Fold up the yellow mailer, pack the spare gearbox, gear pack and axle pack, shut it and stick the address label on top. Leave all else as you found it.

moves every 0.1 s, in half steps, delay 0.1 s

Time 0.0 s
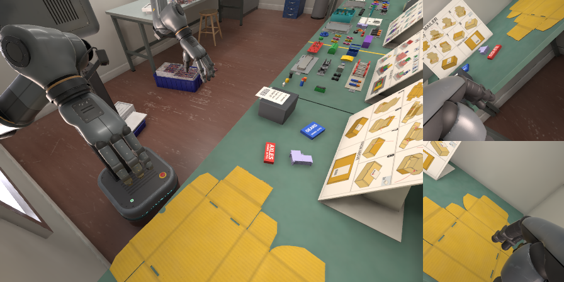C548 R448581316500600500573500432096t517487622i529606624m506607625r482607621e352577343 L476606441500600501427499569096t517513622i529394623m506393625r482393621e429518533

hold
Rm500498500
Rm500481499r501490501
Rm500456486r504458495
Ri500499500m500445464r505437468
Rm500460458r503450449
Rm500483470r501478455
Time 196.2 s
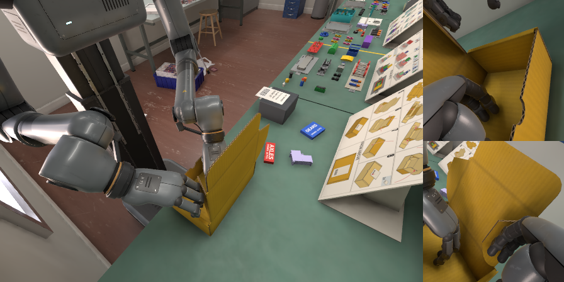C548 R474606302518598508598483487049t517513623i526578625m506580624r484580621e368577345 L490635330500600500489500599051t517487623i527420624m506420625r484420621e469578440

R464502503500490500500
R443502520500490502500 Lt502491500m500501500
R439502538500492502500
R461500531
L500518502
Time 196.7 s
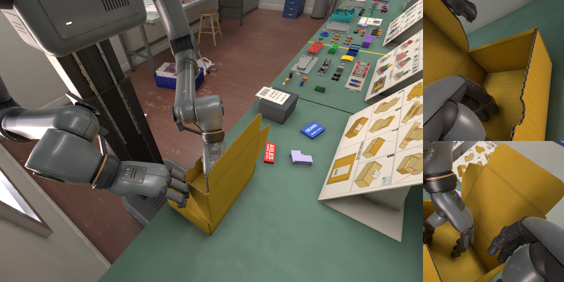C548 R463606310518598509598483492050t517513623i527580625m506580624r484580621e355573349 L489635330500600500489500599050t517487624i527420624m506420625r484420621e469578440

hold
R504504494
L500518502
hold
R502502496
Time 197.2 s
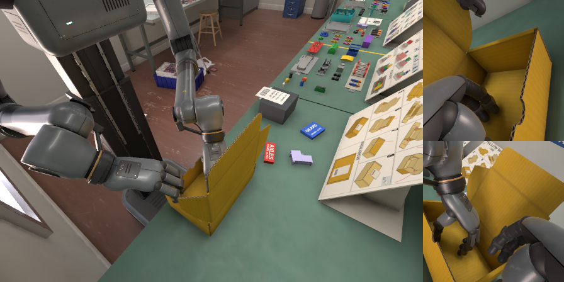C548 R462606310518598509598483492050t517513623i527580625m506580624r484580621e354573349 L489635330500600500489500599050t517487624i527420624m506420624r484420621e469578440

R504504494 Lt502492499
hold
hold
hold
L500472502
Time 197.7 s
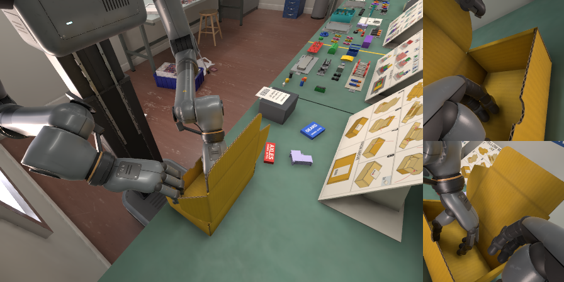C548 R462606310518598509598483492050t517513623i527580625m506580624r484580621e355573349 L489635330500600500489500599050t517487623i527420624m506420624r484420621e469578440

L500428502
L504398500498502500500t500502500e506496504
L504398508500506500500t499506501m500499500
L514416516504518498500t498506501
L523446525508528498500t499504500
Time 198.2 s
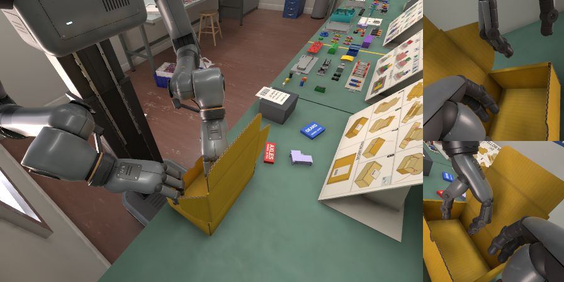C548 R462606309518598509598483492050t517513623i527580625m506580624r484580621e355573349 L491612332501600501495499600048t517484624i527420624m506420625r484420621e473577442

L529470529510534498500
R504500502 L531484531510536498500t500501500
R515500520494492510500 L531492531508536498500
R533500541487484520500 L527494531508534498500
R549504551485480522500 L529494531510534498500
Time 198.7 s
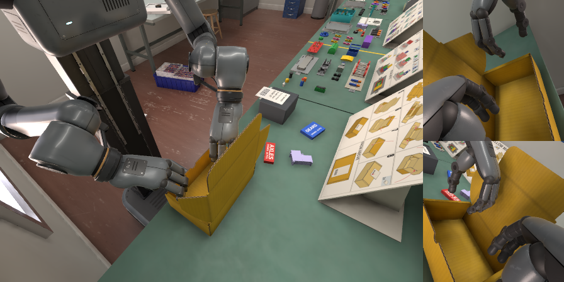C548 R465606312512599507599488497050t517513623i527580625m506580624r484580621e356573348 L498608340504600508525492596050t517486624i527420624m506420625r484420621e485572444

R563508552487480520500e569520474 L529496531510534498500
R575516542494484514500 L531496531508536498500
R579526532498490504500 L531500531510534496500
R557548520500494500500 L533518537514528492500
R530568511 L531536539516522490500
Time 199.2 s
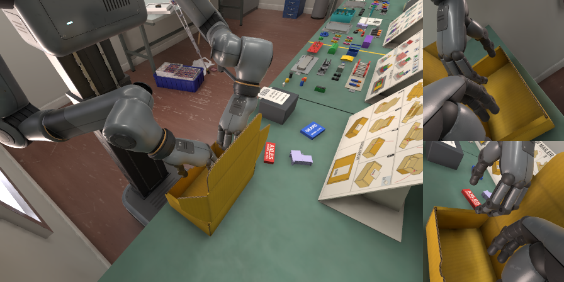C548 R484613324499600500599501512050t517513623i527580625m506580624r484580621e376578341 L508608350512598516555480581050t517486624i527420624m506420625r484420621e498564446

R512580504500498498500 L517528524512512494500
R502580500
R498572498e494500494
R498560498e496500494
R500548500e500500498 L500500500
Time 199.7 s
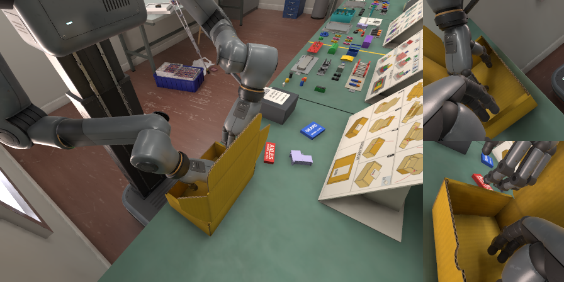C548 R485632324499600500599501513050t517513623i527580625m506580624r484580621e377578340 L510612354516597520559474576050t517486624i527420624m506420625r484420621e499563446

R500536502
R496526500i500501500
R494526500t500502501
Rt500503501
hold
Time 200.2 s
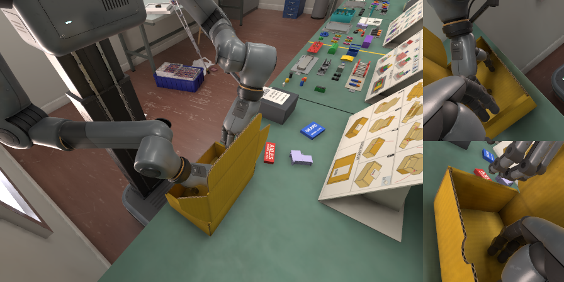C548 R486635324500600499599500513051t517512623i526579624m506579624r484580621e378578340 L510612354516597520559474577050t517486624i527420624m506420625r484420621e499563446

Ri500502501m500501501
R494526500t500504501
Rm500502501 L504502496
L506502494
Rt500504500i500503500
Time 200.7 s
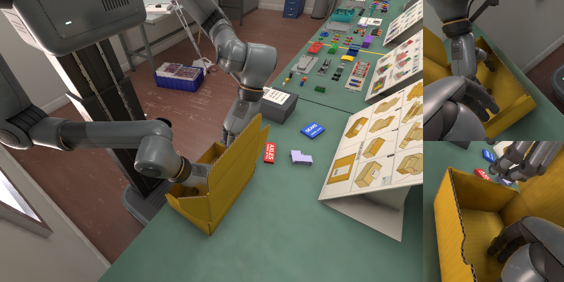C548 R486635324500600499599500513050t517512624i526579625m506579625r484580621e378578340 L510612354516597520559474577050t517486624i527420624m506420625r484420621e499563446

Rt500505500
Ri500504500
Rm500502500
L502508498
L502522498
Rt500505499 L502528498
L504524498
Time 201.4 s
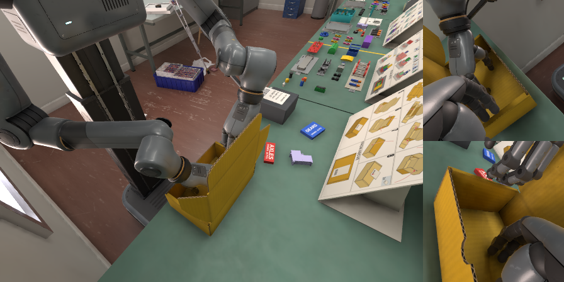C548 R486635324500600499599501513051t517513624i527580625m506580624r484580621e378578340 L510615354516597520559474577050t517486624i527420624m506420625r484420621e499564446

L504520496
Rt500506500 L504524498
Rt500506500i500503501 L506526500
Li500497501m500496501
Lm500494502
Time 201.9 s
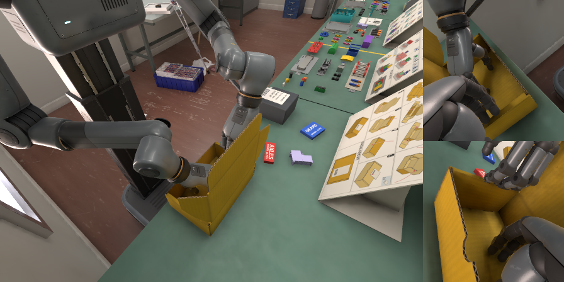C548 R485635324501600499599499513051t517513623i527581625m506581625r484580621e377578340 L509616353515597518559476577046t517486624i526423624m506424623r484420621e498564445

Ri500502500m500499500 Li500495502m500493502
Lm500492502
L510526504498500502500i501494502m500492502
Rt500505501i500501500m500499500 L512528506488500512500m500491502
L514530508482500515500i501493501
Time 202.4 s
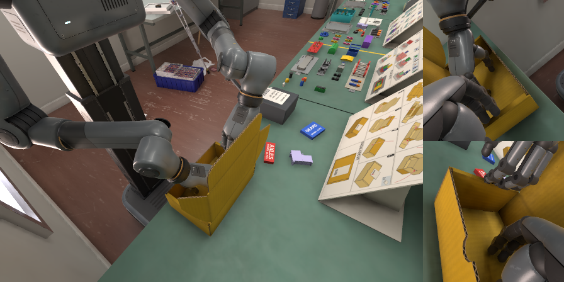C548 R485635324500600499599500513051t517514623i527581625m506581625r484580621e377578340 L510617353510599512560484578047t517486624i526423625m506423624r484420621e497564448

Rm500499500 L512532506484500514500i501492500m500491502
Rt501505500 L510534504492500508500m500491502
R498528498502500500500 L506536500498500504500
Ri500500501 L506536498i501493500m500491503
Rt502506500
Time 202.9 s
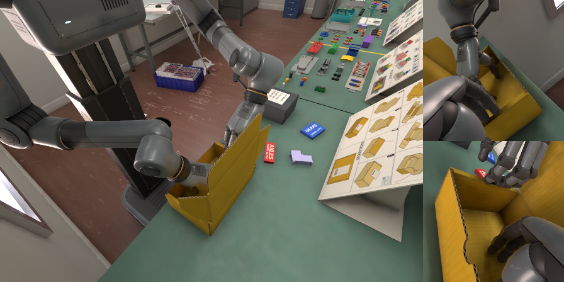C548 R486635325500600499599500513051t516513624i527581625m506580625r484580621e378578340 L510618354502600499562499579049t517486624i526421625m506421623r484420621e495565452

hold
R498528498t503506500 Lm500490505
Ri500499499 Li500504500
L508512502i499505500
Rt503505500 L508484502i500505500m500487506
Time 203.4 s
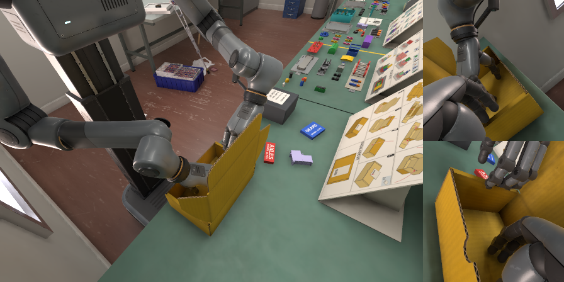C548 R485635324500600499599500513050t516514624i527581625m506580625r484580621e378578340 L510618354502600500562499579050t517486624i527418625m506421624r484420621e495565452

Rt503505500 L508464508506490502500m500488504
L511456522502478502500m500499500e487498534
L513466536498470504500m500507498
Rm500502501 L517480544496466506500m500509497
Rt502507500 L521490547496464506500
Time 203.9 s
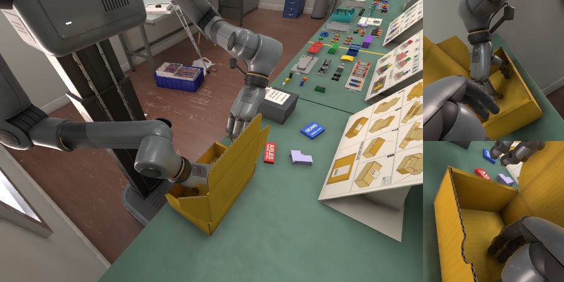C548 R486635324500600500599500513051t517513624i527580624m506580624r484580621e378579340 L512609360499600500547500588052t517486624i527420625m506416626r484420621e492565459

L521492545498464506500
Ri500499501 L525492539498464508500
Rt502508500 L531492525496464508500
L550494499496466506500
L573498466498468506500
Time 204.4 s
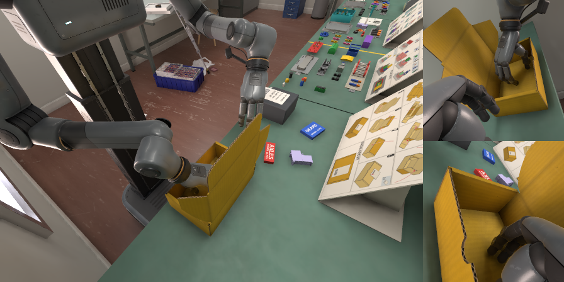C548 R486635324500600500599500513051t517513624i527580625m506580625r484580621e377578340 L519606370494600495513506599050t517486624i527420625m506420625r484420621e483564471

L590500442500470508500
L592500435500472508500e538512425
Rt502508500i500499500 L569500448498480504500
Rm500502500 L533500473
Rt502509500 L510502494500498500500
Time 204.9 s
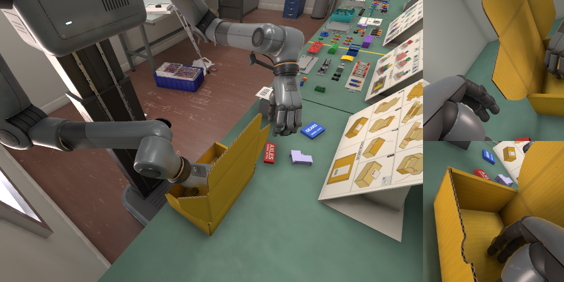C548 R486635324500600500599500513051t517513624i527580625m506580625r484580621e377578340 L538605357490599491489508599050t517486624i527420625m506420625r484420621e490567456

hold
hold
hold
hold
Rt502509499 L504506496
hold
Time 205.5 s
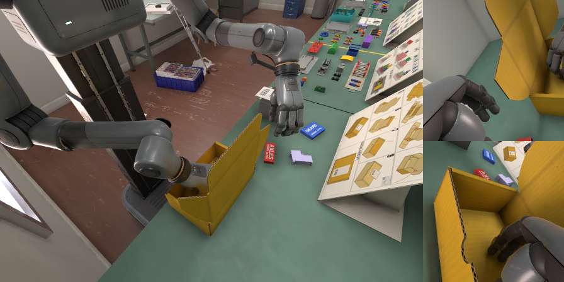C548 R486635324500600500599500513051t517513624i527580625m506581625r484580621e377578340 L538605358490599491489508599050t517486624i527420625m506420625r484420621e490567456

Ri500499499m500499500
Rt502510499
Rt502510500
L502504494
R496526500i500499501 L491502478
L479502463
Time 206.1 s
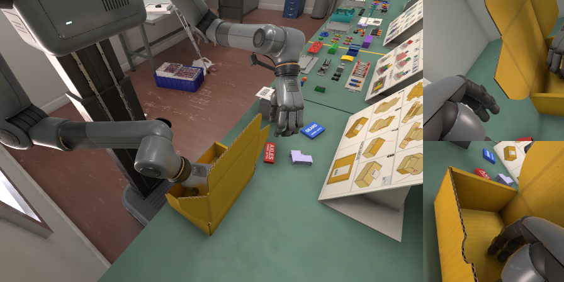C548 R486635324500600499599500513051t517513623i527579624m506581624r484580621e378578340 L539606357490599491489508599050t517486624i527420625m506420625r484420621e490567456

Rt502511500m500499501 L475502461
R496526500 L475502469500498500500
Ri500501500 L470504495498496500500
Rt502511499 L465506519494492500500
Rm500499500 L461506529492488498500
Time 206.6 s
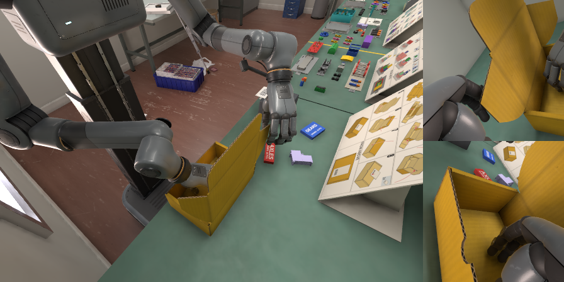C548 R486635324500600500599500513051t517513624i526579625m506581625r484580621e378578340 L531605351491599491488508599050t517486624i527420625m506420625r484420621e488569453

L455508523490486498500
Rt502512499 L452508511490486500500
L452504501492486500500i500502500
L452504487496486500500
Ri500502501 L455504475498486500500
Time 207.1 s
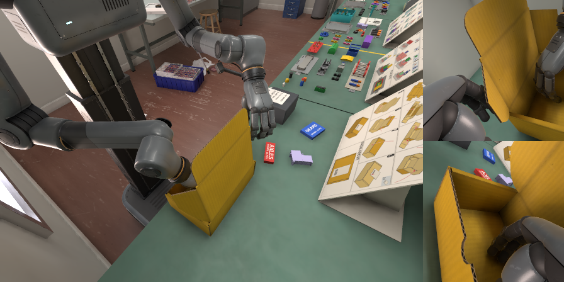C548 R486635324500600500599500513051t517512624i526579625m506580624r484580621e378578340 L518606356495598481475517595050t517486624i527420625m506420625r484420621e471573463

Rt502513499m500498501 L461502463500486502500
L467502457500486502500
Ri500503500 L475502461500490500500
Rm500499500 L485504474502494500500
R494526500t501507499i500504500 L490504502502504500500i500498500
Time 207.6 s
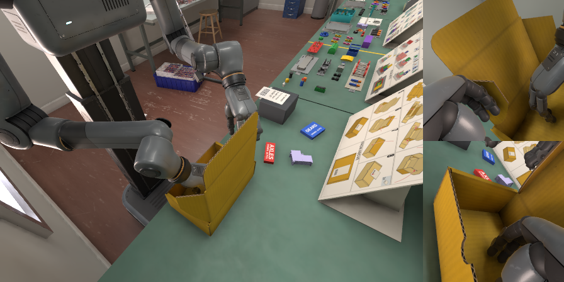C548 R486635324501600500599499513046t518517623i526578625m506580625r484580621e377578340 L508606348497598479462518591049t517486624i526422625m506420625r484420621e459577456

L489504530500510500500e493490534
Rt500503500 L469502549500510500500i500498500e471486551
Rt500501500 L447502549i500498500e456482555
Rt500500501m500499500 L461502529502504500500e469486535
Rt500499501 Li500500499e490494510
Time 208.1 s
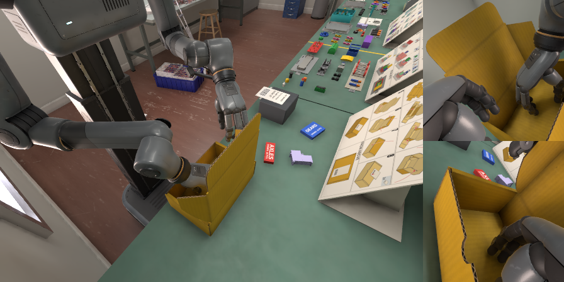C548 R486635324501600500599499513043t518520623i527580625m506580625r484580621e377578340 L500606356496598479466518592050t517486624i527420625m506420625r484420621e453574465

R496526500t499497501i500502500 L502504496i500501500
Rt499495501 L504504496
Rt499494501
Rt499493501
R494522500t499493501 L504502500t500502500i500498500m500498500r500499500
